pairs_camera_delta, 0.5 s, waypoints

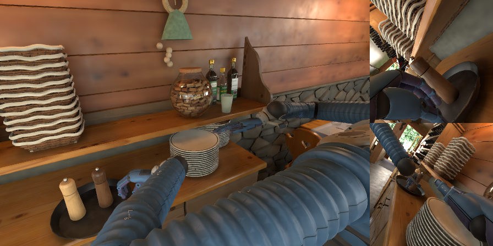R 250 104 831, -36 91 18, -93 -34 -13, 31, tips 62 120 84, 27 161 111, 4 173 117, -18 163 112. L -216 285 721, -46 82 34, 89 43 17, 26, tips 15 -21 144, 23 -62 142, 6 -62 142, -11 -62 138. Camera 1558, -4 -92 -39

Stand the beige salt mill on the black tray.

R: position x=+0 y=+0 z=+0 grip=-1 thumb thumb_x=+0 thumb_y=+0 thumb_z=+0 index index_x=+0 index_y=+0 index_z=+0 middle middle_x=+0 middle_y=+0 middle_z=+1 ring ring_x=+0 ring_y=+0 ring_z=+0 | L: position x=-9 y=+34 z=+15 rotation rx=-0.1 ry=+0.0 rz=+0.1 grip=+1 thumb thumb_x=+0 thumb_y=+1 thumb_z=+0 index index_x=+0 index_y=+0 index_z=+0 middle middle_x=+0 middle_y=+0 middle_z=+1 ring ring_x=+0 ring_y=+0 ring_z=+0
